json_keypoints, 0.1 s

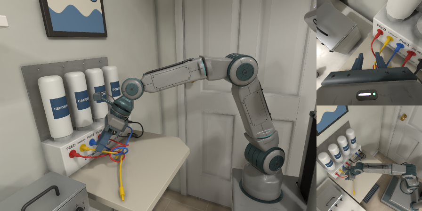R 612 286 116, 49 33 -80, 56 -83 1, 36. Base. Camera 215 768 424, 33 -90 -29, -94 -33 -6
{"arm": {"points": [553.1, 246.4, 212.9, 596.3, 309.4, 116.2, 628.1, 262.9, 116.5]}, "base": [0.0, 0.0, 0.000]}

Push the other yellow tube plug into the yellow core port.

{"arm": {"points": [546.3, 243.8, 213.1, 577.7, 311.8, 115.2, 616.5, 270.8, 115.4]}, "base": [-0.1, 0.0, 0.000]}
